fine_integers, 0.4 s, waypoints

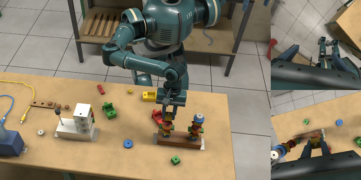R 583 -262 184, 19 -11 -98, -49 -87 0, 27. L 272 315 376, 0 0 -100, 0 -100 0, 110. Base. Camera 1172 -633 1114, -62 24 -75, 36 93 0
58296,-26230,18447,29655,-7758,3239,2744,27224,31486,37650,-31413,-4,-8,11000,0,0,0

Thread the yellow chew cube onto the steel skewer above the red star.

58303,-26203,17393,29668,-7755,3245,4378,27250,31498,37626,-31413,-3,-5,11000,2,0,0
